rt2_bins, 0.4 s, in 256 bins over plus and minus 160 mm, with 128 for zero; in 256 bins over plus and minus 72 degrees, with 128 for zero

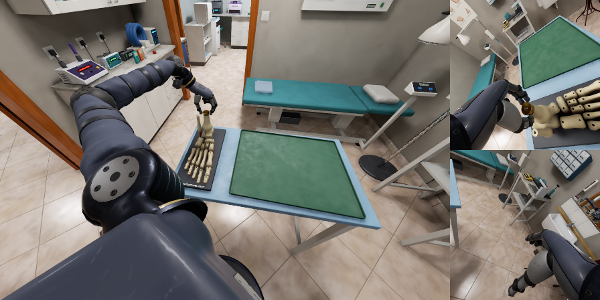R 383 -493 285, 0 0 -100, 99 -17 0, 96, tips 15 -12 123, 21 106 124, 4 106 125, -13 107 122, -28 104 102. L 421 596 187, -2 0 -100, -81 58 1, 31, tips 15 -24 125, 23 -70 126, 6 -70 126, -10 -41 66, -22 -40 58. Base. Head 51 48. Camera 100 61 591, 43 52 -74, 77 -63 0

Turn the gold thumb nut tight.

0 128 128 128 128 128 128 0 128 128 128 128 128 128 128 128 128 128 128 128 128 128 128 127 128 129 128 128 198 173 128 128 128 128 128 128 128 128 128 128 129 128 128 129 129 128 128 128 128 128
